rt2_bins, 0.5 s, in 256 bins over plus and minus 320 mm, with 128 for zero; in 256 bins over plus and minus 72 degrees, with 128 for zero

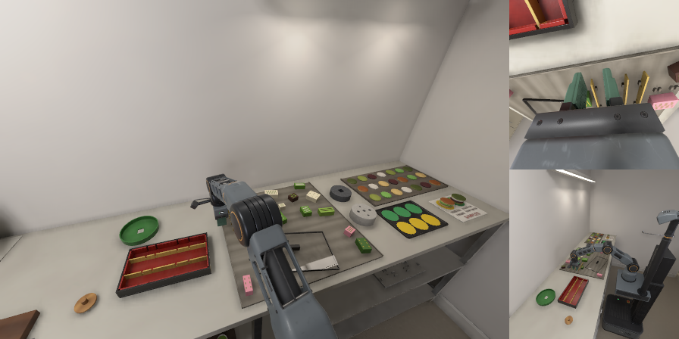R 640 89 78, 0 1 -100, 100 -1 0, 29. Base. Head -18 31. Camera 25 138 691, 81 -27 -51, -31 -95 0

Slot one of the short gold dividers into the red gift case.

0 150 104 126 128 128 130 168 128 128 128 128 128
